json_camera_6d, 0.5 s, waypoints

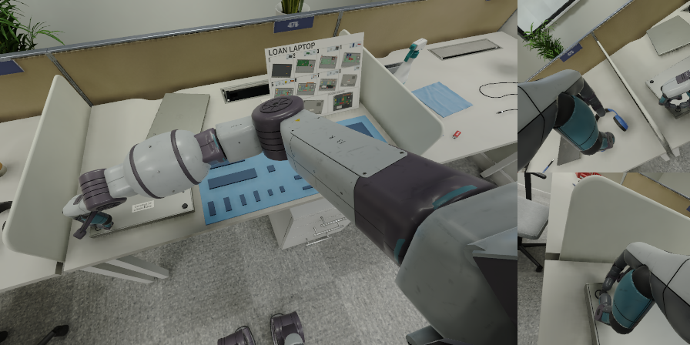R -505 165 672, -9 62 78, -96 -26 9, 0, tips 24 43 133, 27 72 135, 9 55 79. L -675 119 363, -1 53 85, 29 81 -51, 20, tips 21 -30 153, 22 -86 154, 9 -54 93. Base. Head -17 58. Camera 1435, 0 -53 -85
{"right": {"position": [-0.505, 0.165, 0.672], "rotation": [-0.256, 0.740, -0.622, -0.962, -0.256, 0.091], "gripper": 0.000, "thumb": [0.024, 0.043, 0.133], "index": [0.027, 0.072, 0.135], "middle": [0.009, 0.055, 0.079]}, "left": {"position": [-0.675, 0.119, 0.363], "rotation": [0.957, -0.243, 0.160, 0.291, 0.811, -0.507], "gripper": 0.020, "thumb": [0.021, -0.030, 0.153], "index": [0.022, -0.086, 0.154], "middle": [0.009, -0.054, 0.093]}, "base": [0.000, 0.000, 0.000], "head": [-0.290, 1.009]}

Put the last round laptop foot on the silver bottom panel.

{"right": {"position": [-0.508, 0.170, 0.675], "rotation": [-0.256, 0.740, -0.622, -0.962, -0.256, 0.091], "gripper": 0.000, "thumb": [0.025, 0.047, 0.131], "index": [0.028, 0.069, 0.134], "middle": [0.009, 0.055, 0.079]}, "left": {"position": [-0.675, 0.119, 0.362], "rotation": [0.957, -0.243, 0.160, 0.291, 0.811, -0.507], "gripper": 0.019, "thumb": [0.022, -0.030, 0.153], "index": [0.022, -0.086, 0.154], "middle": [0.009, -0.054, 0.093]}, "base": [0.000, 0.000, 0.000], "head": [-0.289, 1.009]}
